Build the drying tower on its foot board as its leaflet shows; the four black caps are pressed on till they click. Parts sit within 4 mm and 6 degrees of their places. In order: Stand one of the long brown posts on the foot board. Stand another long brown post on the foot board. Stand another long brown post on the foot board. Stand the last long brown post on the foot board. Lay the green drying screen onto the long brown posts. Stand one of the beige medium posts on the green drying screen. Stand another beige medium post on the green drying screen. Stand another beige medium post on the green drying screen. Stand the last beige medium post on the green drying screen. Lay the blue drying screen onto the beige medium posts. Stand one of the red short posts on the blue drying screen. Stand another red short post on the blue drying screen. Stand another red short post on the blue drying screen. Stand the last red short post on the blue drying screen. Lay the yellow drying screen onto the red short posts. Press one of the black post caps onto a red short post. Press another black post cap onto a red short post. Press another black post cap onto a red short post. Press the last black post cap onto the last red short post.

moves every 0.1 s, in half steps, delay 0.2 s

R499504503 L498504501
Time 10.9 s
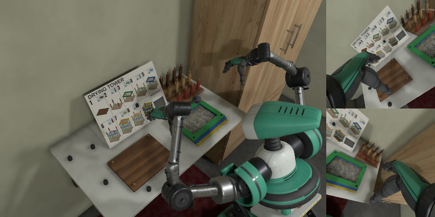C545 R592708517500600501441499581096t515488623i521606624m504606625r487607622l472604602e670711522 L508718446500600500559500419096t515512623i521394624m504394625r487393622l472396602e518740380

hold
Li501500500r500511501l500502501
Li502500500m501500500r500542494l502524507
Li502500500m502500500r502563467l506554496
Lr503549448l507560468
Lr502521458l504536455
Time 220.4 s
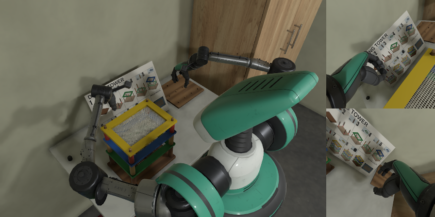C545 R528718515504600497429505570046t515516625i524577625m506577625r490541566l478539560e628674481 L454713470516598506534500406013t515467624i524437625m506440625r490457556l478458551e451686360

L591440515499518499500
L591446515501518499500e518466540
L591460515501518499500
L584478514500516500500
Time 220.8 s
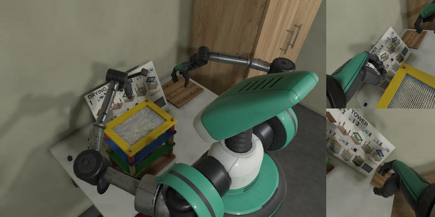C545 R528718515504600497429505570046t515516625i524577625m506577625r490541566l478539560e628674481 L470701473517599504523500403013t515467624i524437625m506440625r490457556l478458551e453681368

L559508510499512499500
L529532504
L508530500
hold
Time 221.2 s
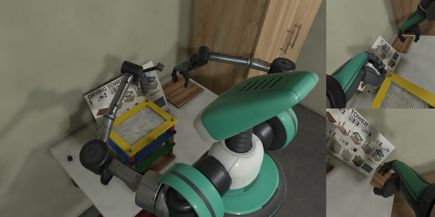C545 R529718515503600497429505570046t515516625i524577625m506577625r490541566l478539560e628674481 L487697477517598501512499401013t515467624i524437625m506440625r490457556l478458551e457678374

L499504499
hold
hold
hold
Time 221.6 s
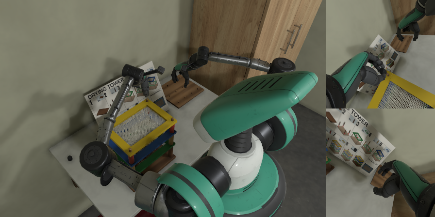C545 R528718515504600497429505570046t515516625i524577625m506577625r490541566l478539560e628674481 L488699477518598502512500401013t515467624i524437625m506440625r490457556l478458551e457679374

L501512499
L503522497
L503528497
L504526498
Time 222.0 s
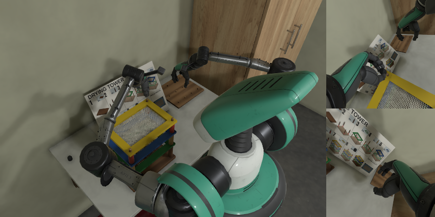C545 R528718515503600497429505570046t515516625i524577625m506577625r490541566l478539560e628674481 L488701477518598502512499401013t515467624i524437625m506440625r490457556l478458551e457680374

L503524500
L500520500
L499520499
L499518499
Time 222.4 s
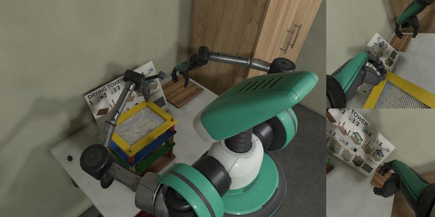C545 R528718515504600497429505570046t515516625i524577625m506577625r490541566l478539560e628674481 L488706477518598502512499401013t515467624i524437625m506440625r490457556l478458551e456682373

L500514500
Lt500488496i498508497
hold
hold
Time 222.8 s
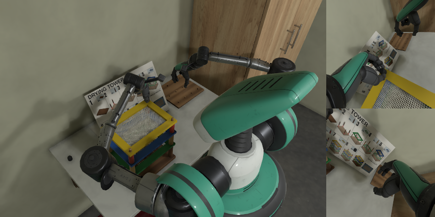C545 R528718515504600497429505570046t515516625i524577625m506577625r490541566l478539560e628674481 L488708477518598502512500401013t515467624i524437625m506440625r490457556l478458551e456684373

Lt502479492i498512496m500510495l500500501
Lt504468485i498517493m499515492
L501504499t504468485i498518493m499516492
L501512499t504468485m499517492
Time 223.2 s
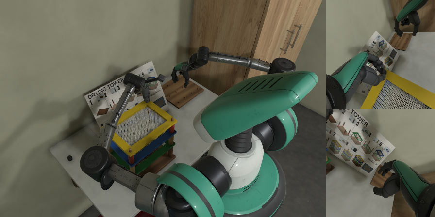C545 R528718515503600497429505570046t515516625i524577625m506577625r490541566l478539560e628674481 L488708477518598502512500401013t515467624i523438625m506440625r490457556l478458551e456684373

L500518500
L500522500t504470486m499516492l501500500
L500524500t504471487i496516494
L500524500t504473488i496515495m499515493
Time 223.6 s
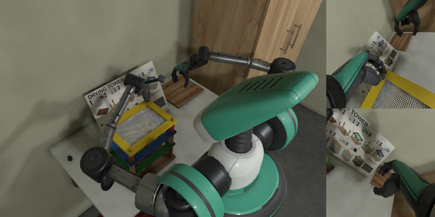C545 R528717515503600497429505570046t515516625i524577625m506577625r490541566l478539560e628674481 L488709477518598502512500401011t515465623i525439625m506440624r490457556l478458551e456685373

L500524500m500514493
Lt504474489
L500520500m500513494
L500512500t503475489i496515494
L500506500
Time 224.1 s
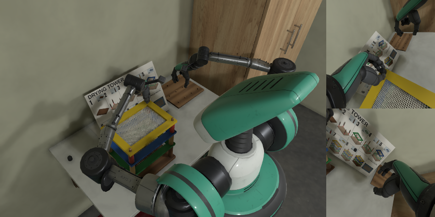C545 R529718515503600497429505570046t515516625i524577625m506577625r490541566l478539560e628674481 L488709477517598503512501401011t515466623i525438625m506440624r490457556l478458551e456685372

L500500500t503475490
L500494500
L500492500e499484501
L501490499
